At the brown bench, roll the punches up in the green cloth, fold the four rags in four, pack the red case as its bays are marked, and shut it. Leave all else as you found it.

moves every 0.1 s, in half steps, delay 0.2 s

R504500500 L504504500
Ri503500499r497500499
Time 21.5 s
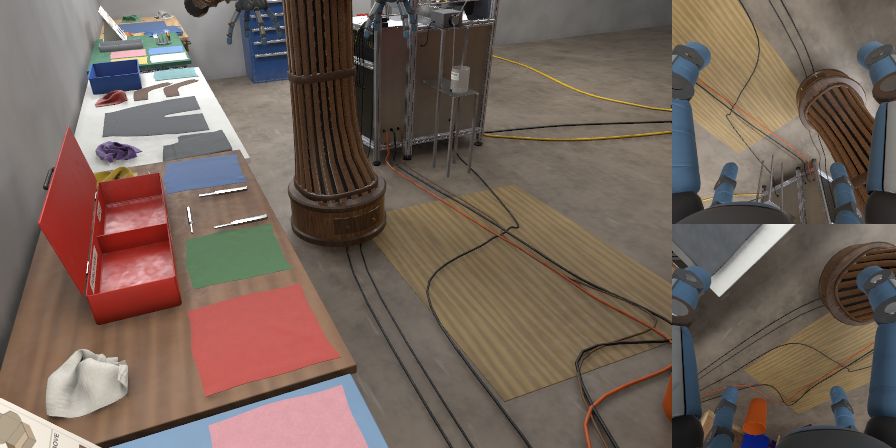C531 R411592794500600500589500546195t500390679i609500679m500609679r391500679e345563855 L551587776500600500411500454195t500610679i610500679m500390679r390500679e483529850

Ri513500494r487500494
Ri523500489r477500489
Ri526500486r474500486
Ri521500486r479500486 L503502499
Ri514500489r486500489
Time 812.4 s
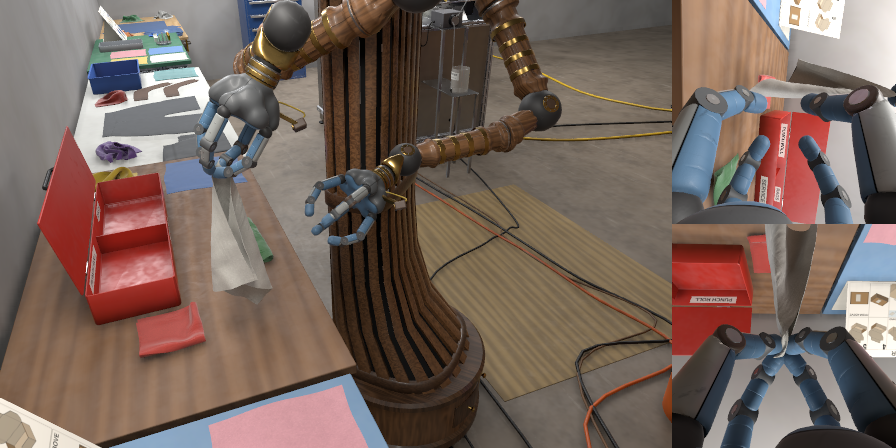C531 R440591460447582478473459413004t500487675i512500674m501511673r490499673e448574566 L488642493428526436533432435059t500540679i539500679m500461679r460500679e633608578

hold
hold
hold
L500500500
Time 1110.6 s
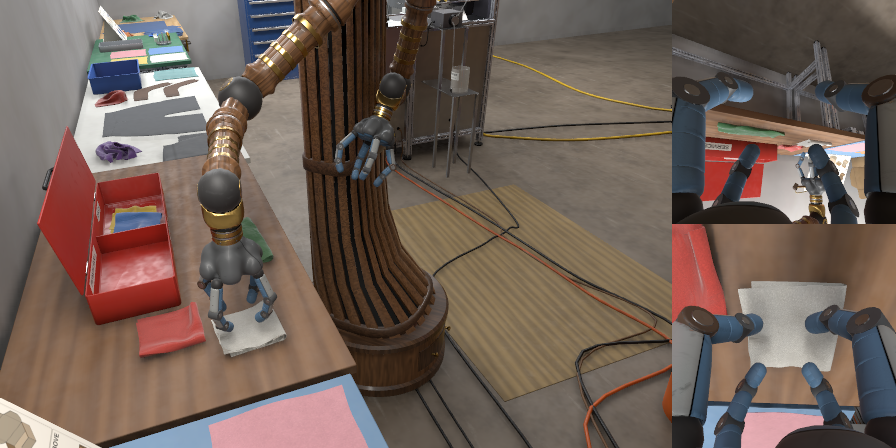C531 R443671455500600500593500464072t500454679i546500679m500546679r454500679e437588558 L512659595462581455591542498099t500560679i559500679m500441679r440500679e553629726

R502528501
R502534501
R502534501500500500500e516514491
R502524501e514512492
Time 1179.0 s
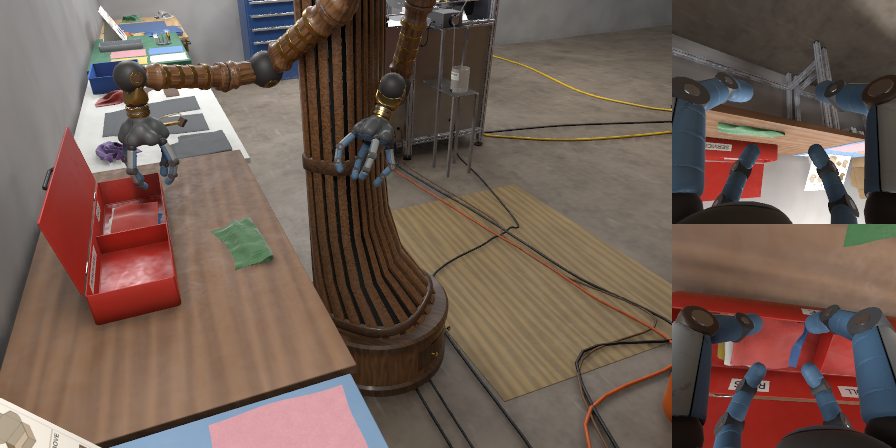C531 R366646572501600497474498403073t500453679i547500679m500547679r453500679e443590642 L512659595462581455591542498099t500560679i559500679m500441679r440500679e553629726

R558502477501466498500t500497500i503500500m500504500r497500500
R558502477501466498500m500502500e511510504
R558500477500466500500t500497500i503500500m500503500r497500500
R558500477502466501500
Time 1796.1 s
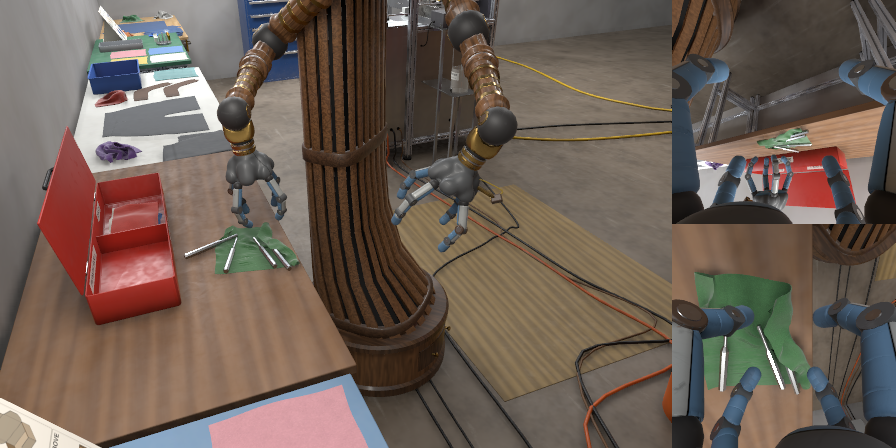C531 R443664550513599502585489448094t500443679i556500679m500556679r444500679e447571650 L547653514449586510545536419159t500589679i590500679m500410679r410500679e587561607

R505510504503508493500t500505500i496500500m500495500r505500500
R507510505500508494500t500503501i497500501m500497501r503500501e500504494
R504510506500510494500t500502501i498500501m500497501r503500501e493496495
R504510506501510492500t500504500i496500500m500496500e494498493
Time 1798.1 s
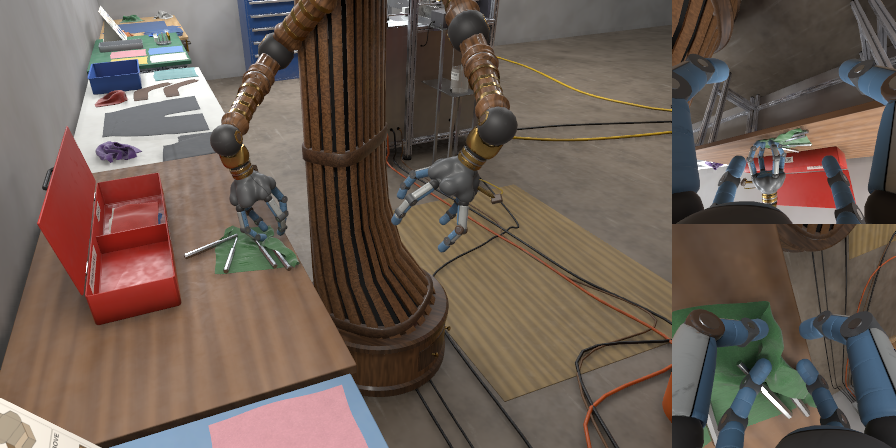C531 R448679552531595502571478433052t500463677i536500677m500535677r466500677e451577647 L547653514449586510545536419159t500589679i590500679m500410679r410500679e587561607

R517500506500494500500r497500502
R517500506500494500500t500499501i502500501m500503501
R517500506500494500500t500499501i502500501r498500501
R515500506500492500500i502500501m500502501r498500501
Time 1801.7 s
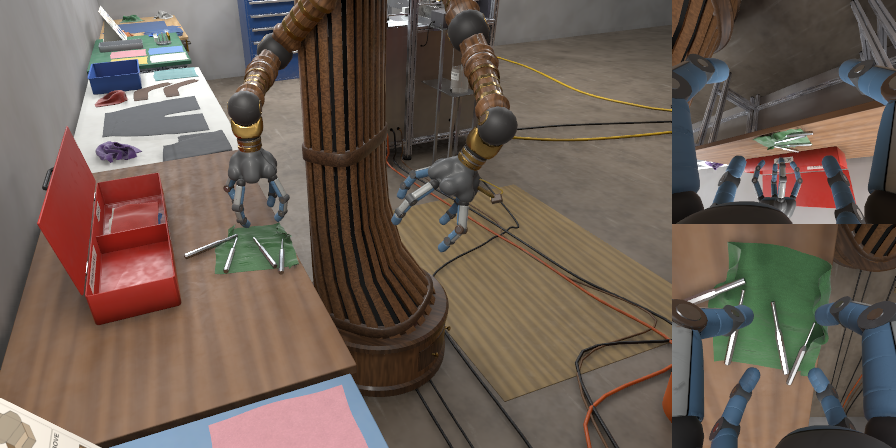C531 R442660542500600500591500459096t500442679i558500679m500558679r442500679e450578645 L547653515449586510545536419159t500589679i590500679m500410679r410500679e587561607

R504512489499496502500t500505500i495500500r505500500
R504512489499496502500t500505500i495500500m500495500r505500500
R504512489500496500500t500505500i495500500m500495500r505500500
R502512488500496500500t500505500i495500500m500495500r505500500
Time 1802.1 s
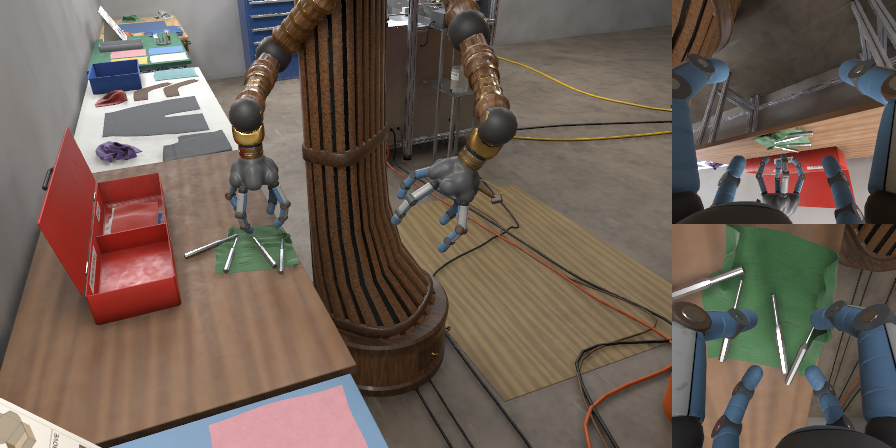C531 R443663538500600500592500462085t500447679i552500679m500552679r448500679e449579642 L547653514449586510545536419159t500589679i590500679m500410679r410500679e587561607

R502514488t500505500i495500500m500495500r505500500
R504512489498496499500t500505500i495500500m500495500r505500500
R507512488t500505500i495500500m500495500r505500500
R504512489500496500500t500505500i495500500m500495500r505500500
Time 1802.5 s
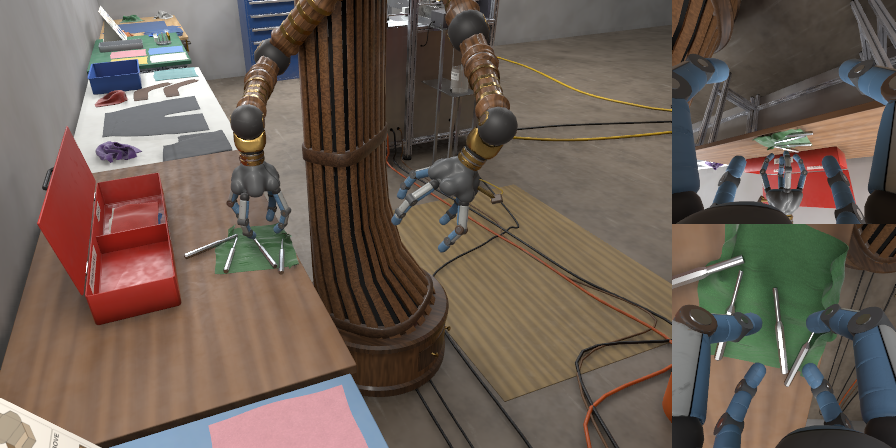C531 R444666535500600500593500464073t500454679i547500679m500547679r454500679e449580638 L547653514449586510545536419159t500589679i590500679m500410679r410500679e587561607

R504512489500496500500t500501499i498500499m500498499r502500499
R502512488500496500500t500504499i493500498m500493498r507500498
R503514486t500504500i495500500m500496500r504500500
R504512489499496502500t500503501i497500501
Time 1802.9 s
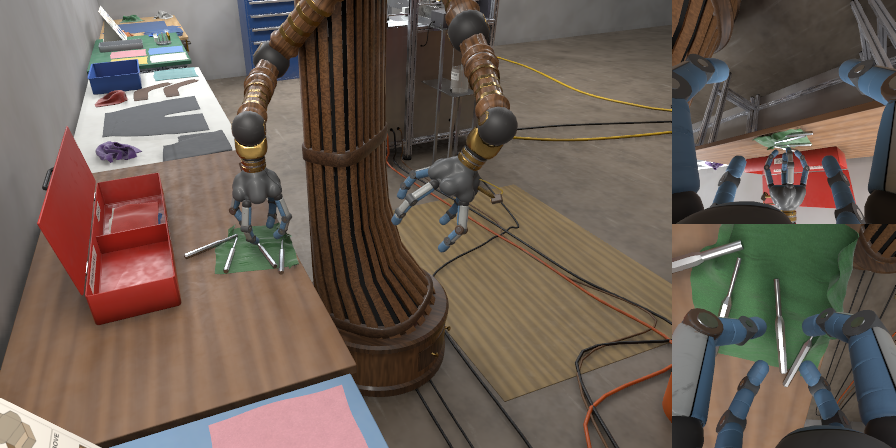C531 R445669532500600500594500467062t500459678i541500679m500541679r459500679e448582635 L547653514449586510545536419159t500589679i590500679m500410679r410500679e587561607

R504512489t500503501i497500501m500498501r502500501
R504512489498496499500t500504500i496500500m500496500r504500500
R504512489498496499500t500505500i495500500m500496500r504500500
R504512489500496500500t500505500i495500500m500496500r504500500
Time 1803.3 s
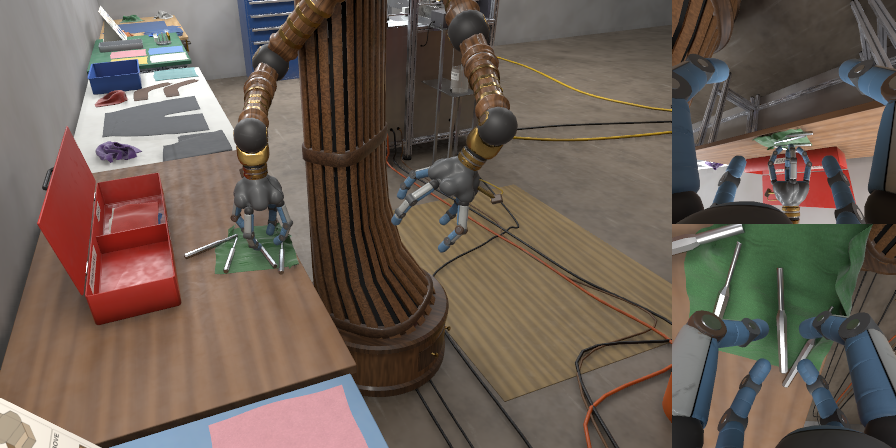C531 R446672529500600500595500470055t500463679i537500679m500537678r463500679e448583632 L547653514449586510545536419159t500589679i590500679m500410679r410500679e587561607

R504512489500496500500t500504500i495500500m500496500r504500500
R502514494t500504500i495500500m500496500r504500500
R500514500t500503500m500496500r504500500
R499514502t500501500i499500500m500499500r501500500
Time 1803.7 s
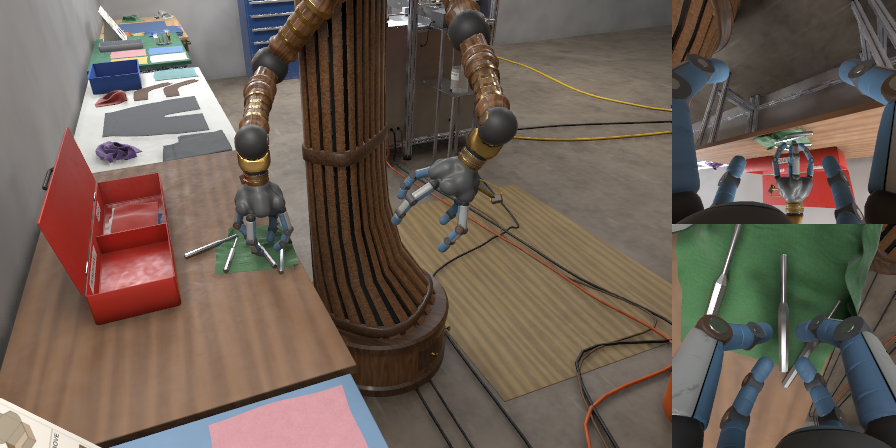C531 R447675526500600500596500473044t500469679i531500679m500533679r468500679e448584628 L547653514449586510545536419159t500589679i590500679m500410679r410500679e587561607

R499512504t500503499i495500498m500495498r505500498
R499508504t500501500i499500500m500498500r502500500
R499502502t500501499i497500499m500498499r502500499
Rt500504498i494500497m500495498r505500498
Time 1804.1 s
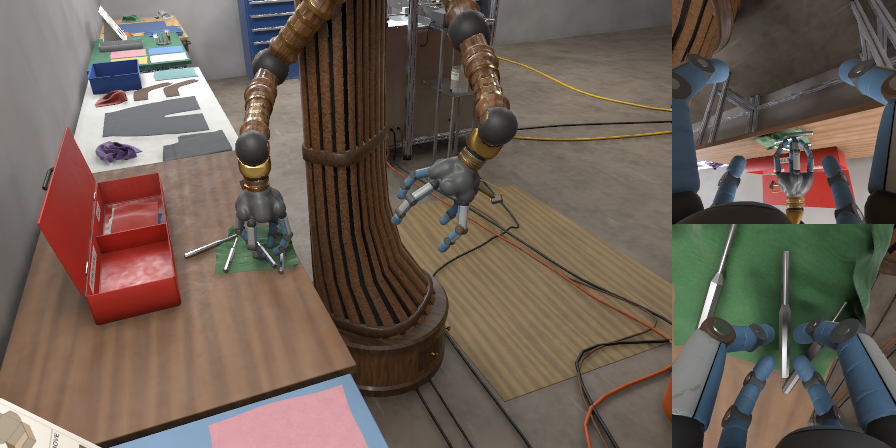C531 R447679525500600500596500473037t500472679i527500679m500529678r471500678e448585627 L547653514449586510545537419159t500589679i590500679m500410679r410500679e587561607

Rt500500501i500500501m500501500r499500500
Rt500502499i497500499m500497499r503500499
Rt500504499i494500498m500494498r506500498
R501500503t500498501i503500501m500501502r498500502
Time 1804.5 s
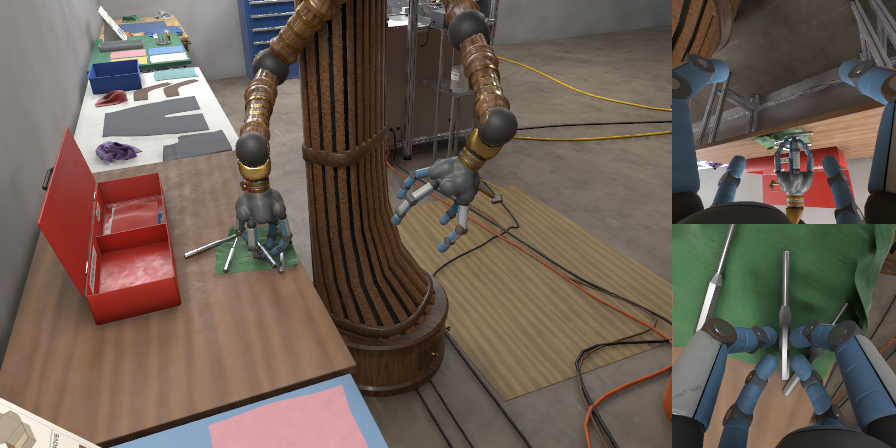C531 R447679525500600500596500473032t500475678i524500678m500526677r475500677e448585627 L547653514449586510545537419159t500589679i590500679m500410679r410500679e587561607

R501504503i506500502
R499508502
R499508502m500502501
R499506502
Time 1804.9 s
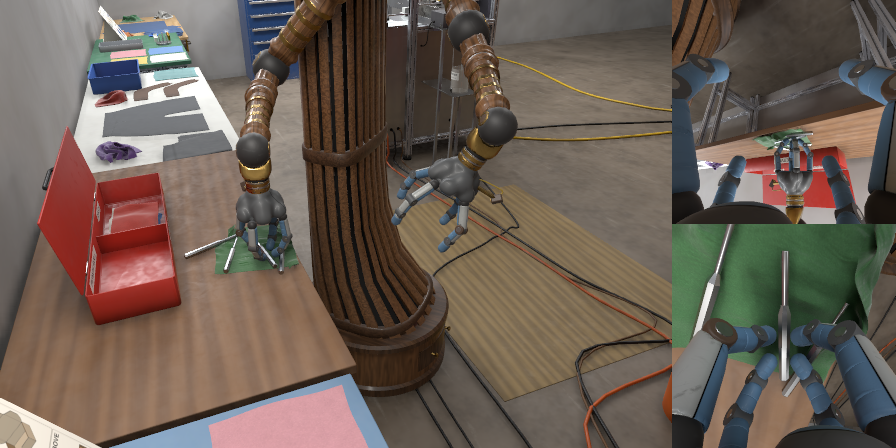C531 R447680525500600500596500473033t500473679i525500678m500526678r474500678e448585627 L547653514449586510545537419159t500589679i590500679m500410679r410500679e587561607

hold
hold
Rm500502500
hold
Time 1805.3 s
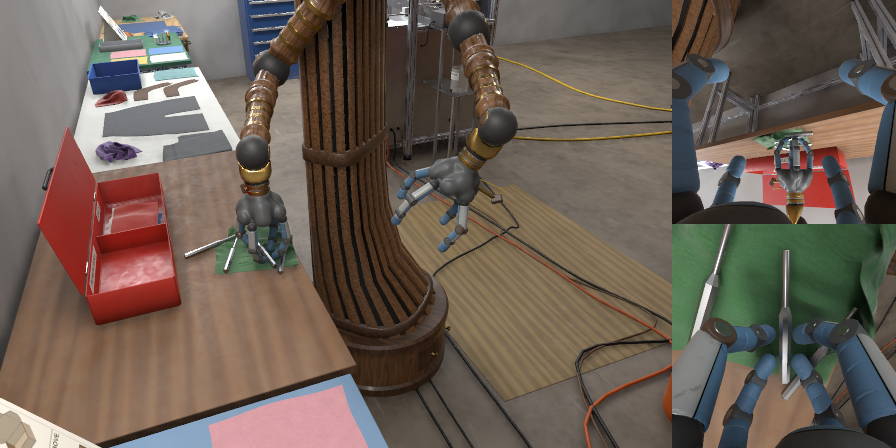C531 R447681525500600500596500473034t500473679i527500679m500526679r473500679e449586627 L547653514449586510545537419159t500589679i590500679m500410679r410500679e587561607

Rt500505500i495500500m500496500r505500500
hold
Rt500506500i495500500r506500500
Rt500506500i495500500m500495500r506500500
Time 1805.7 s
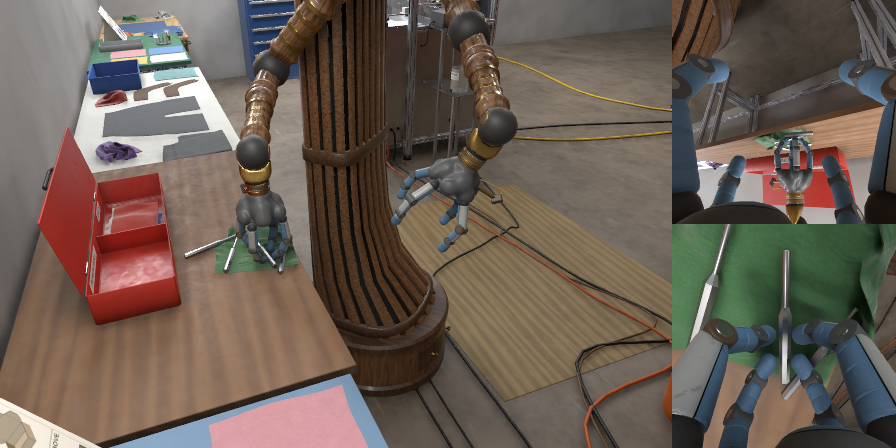C531 R447681525500600500596500473030t500475679i525500679m500525679r475500679e449586627 L547653514449586510545537419159t500589679i590500679m500410679r410500679e587561607

Rt500506500i495500500m500495500r506500500
Rt500503498i496500498m500497498r504500498
Rt500508496i489499495m500489495r511501495
Rt500513494i482499491m499483492r517501491
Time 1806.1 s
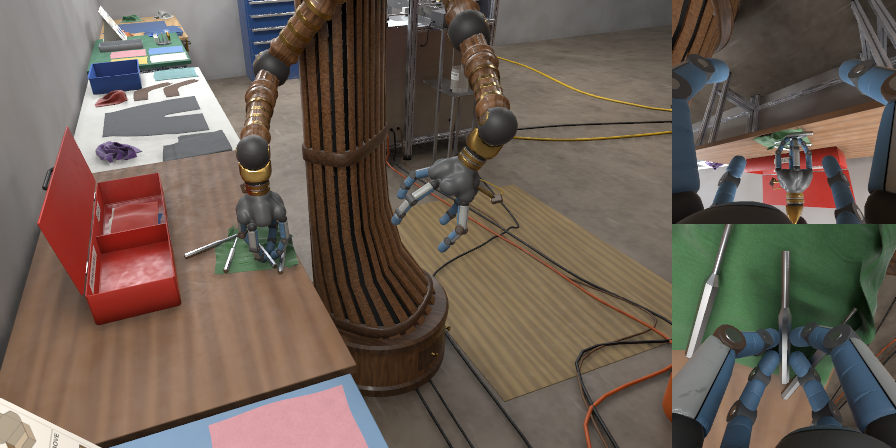C531 R447681525500600500596500473022t500480680i522501680m500522680r480499680e449586627 L547653514449586510545537419159t500589679i590500679m500410679r410500679e587561607

Rt500513493i481499490m499482491r518501490
Rt500509496i488497494m498489495r511502494
Rt500505497i492496496m497492496r507503496
Ri491496495m497491495r508503495
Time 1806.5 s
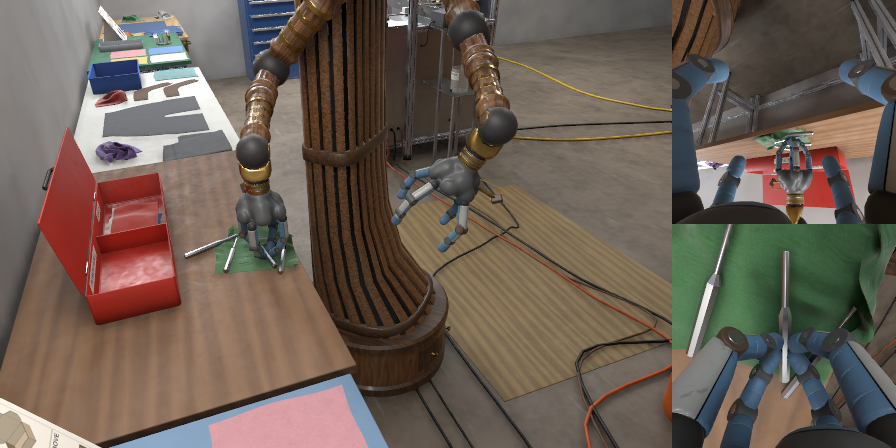C531 R447681525500600500596500473010t500486677i516504677m503516677r487497677e449585627 L548653514449586510545537419159t500589679i590500679m500410679r410500679e587561607

Rt500506497i490496495m497490495r510503495
R501500503t500507496i488496494m497489494r511503494
R500496504500502500500t500508496i487496493m497488493r512503493
R499494504
R499490502500502500500t500506497i489496494m497490494r510503494
R496488505500506500500t500504498i492496496m497492496r507503496
R492492510498510499500
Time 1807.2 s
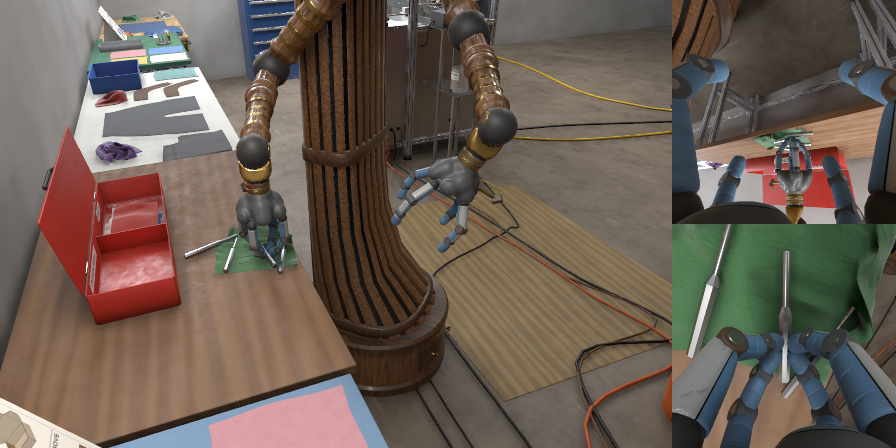C531 R447680526500600500596500472010t500486677i515504677m503516677r487497677e449585627 L547653514449586510545537419159t500589679i590500679m500410679r410500679e587561607

R490494515498512499500
R489494517500514500500t500505497i491496495m497491495r508503495
R489494517500514500500t500506496i489496494m497490494r510503494
R489494517500514500500t500508495i488496492m497488493r511504493
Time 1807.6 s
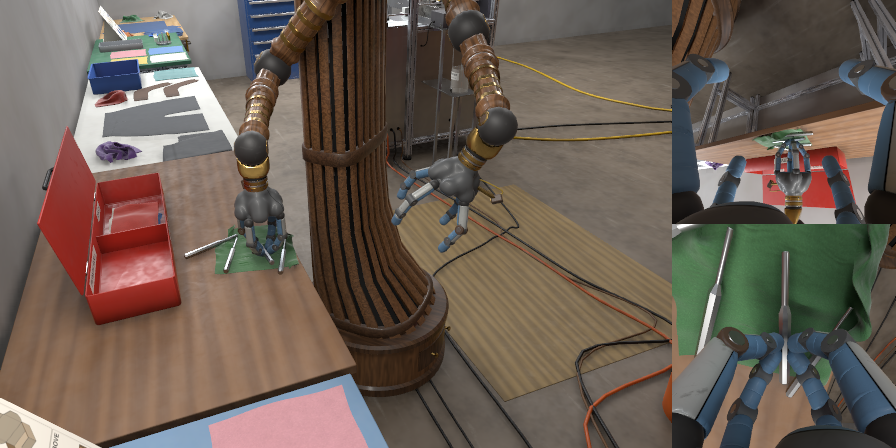C531 R446679527500600500594500466010t500486677i515504677m503516677r487497677e450586629 L547653514449586510545537419159t500589679i590500679m500410679r410500679e587561607

R489496517500514500500i487496492r512504493
R489500517500512500500
R489500517500512500500
R490500520500512500500
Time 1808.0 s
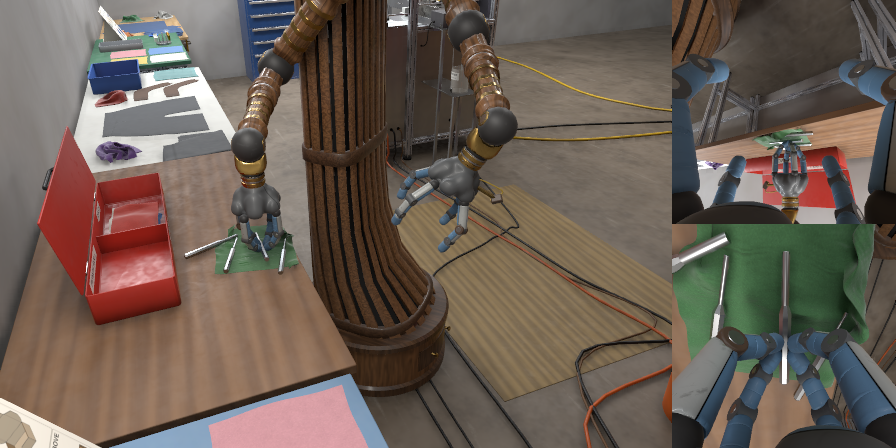C531 R444678530500600500590500456010t500486677i515504677m503515677r487496677e452586633 L547653514449586510545537419159t500589679i590500679m500410679r410500679e587561607

R490500520502512501500e514508509
R490502520502512501500
R493502514500510500500
R495504507
